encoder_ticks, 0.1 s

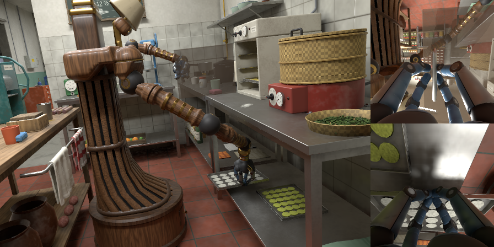R joints 30 60 -110 68 75 -54 -94, 687 -87 62, 0 20 -98, -76 63 13, 5, tips 0 -13 177, 11 -2 177, -1 12 178, -11 1 178. L joints 94 121 -100 122 8 77 24, 407 276 770, -22 -93 -31, 74 4 -67, 17, tips 0 18 179, 18 0 179, 0 -18 179, -18 0 179. Torso joints 30. Camera 137 -1750 877, 13 97 -22, 98 -15 -11
2384,2726,792,2825,2903,1438,975,5,0,-13,177,11,-2,177,-1,12,178,-11,1,178,3122,3423,906,3436,2144,2927,2317,17,0,18,179,18,0,179,0,-18,179,-18,0,179,30

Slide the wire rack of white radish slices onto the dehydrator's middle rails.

2469,2748,763,2939,2880,1415,1006,0,-1,5,166,-14,10,159,1,-19,155,18,-4,156,3123,3424,906,3437,2144,2927,2318,16,0,18,178,18,0,179,0,-19,179,-19,-1,180,30
